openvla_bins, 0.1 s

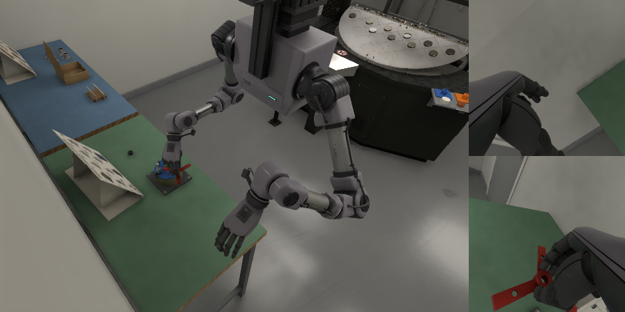R -259 62 1327, -1 75 66, -10 65 -75, 24, tips 14 28 125, 22 66 125, 5 66 126, -12 43 56, -28 40 51. L 0 231 863, -5 69 73, 73 -47 49, 96, tips 15 12 123, 26 -105 124, 5 -106 125, -16 -106 122, -40 -102 103. Base. Camera 1193, 5 -69 -72

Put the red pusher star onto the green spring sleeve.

128 128 128 128 128 128 22 128 128 128 128 128 128 128 128 128 128 128 128 128 128 128 128 128 128 128 128 128 255 128 128 128 128 128 128 128 128 128 128 128 128 128 128 128 126 107 128
